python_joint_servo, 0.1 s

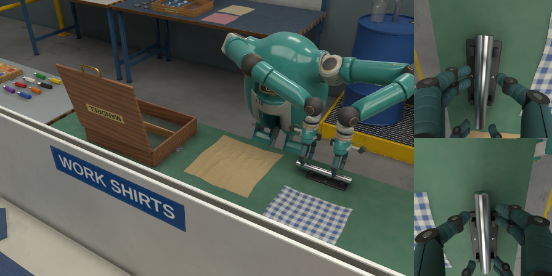R joints 128 -10 -97 53 -63 73 83, 361 262 54, 0 0 -100, -100 -1 0, 39, tips 0 -29 145, 12 27 147, -12 27 146. L joints 69 104 -63 124 -85 71 40, 363 388 52, -1 0 -100, 100 0 -1, 38, tips 0 28 146, 12 -27 146, -12 -27 146. Torso joints 442. Base. Camera 1605 608 983, -70 -45 -56, -54 84 -2
right.servo_j([2.238, -0.167, -1.686, 0.927, -1.107, 1.267, 1.450])
right.gripper.move(0.039)
right.move_thumb(0.000, -0.029, 0.145)
right.move_index(0.012, 0.027, 0.147)
right.move_middle(-0.012, 0.027, 0.146)
left.servo_j([1.199, 1.815, -1.102, 2.168, -1.482, 1.242, 0.690])
left.gripper.move(0.038)
left.move_thumb(0.000, 0.028, 0.146)
left.move_index(0.012, -0.027, 0.146)
left.move_middle(-0.012, -0.027, 0.146)
torso.move(0.442)
base.move(0.000, 0.000, 0.000)

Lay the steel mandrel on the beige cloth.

right.servo_j([2.220, -0.178, -1.698, 0.920, -1.116, 1.253, 1.448])
right.gripper.move(0.046)
right.move_thumb(0.000, -0.032, 0.145)
right.move_index(0.012, 0.031, 0.146)
right.move_middle(-0.012, 0.031, 0.146)
left.servo_j([1.179, 1.801, -1.112, 2.164, -1.507, 1.220, 0.696])
left.gripper.move(0.046)
left.move_thumb(0.000, 0.032, 0.146)
left.move_index(0.012, -0.031, 0.146)
left.move_middle(-0.012, -0.031, 0.146)
